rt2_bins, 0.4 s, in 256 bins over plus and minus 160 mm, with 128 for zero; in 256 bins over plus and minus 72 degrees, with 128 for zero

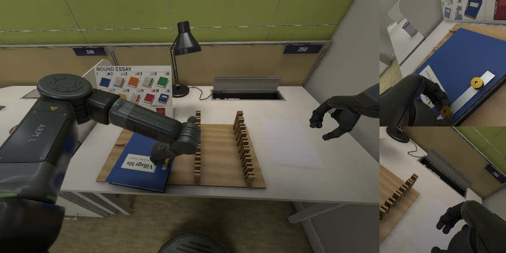R 466 -281 265, 0 0 -100, 99 17 0, 30, tips 15 25 124, 24 69 125, 7 69 126, -10 40 66, -21 39 59. L 392 187 64, 0 0 -100, -11 -99 0, 14, tips 14 -32 124, 23 -61 125, 6 -61 124, -10 -40 61, -21 -39 55. Base. Head 13 40. Camera 131 17 558, 67 17 -72, 22 -98 -3

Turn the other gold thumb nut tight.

0 128 128 128 128 128 128 176 128 128 128 128 128 128 128 128 128 128 128 128 128 128 128 128 128 127 127 128 75 255 127 135 130 129 125 129 128 125 130 128 127 126 127 127 126 128 128 128 128 128
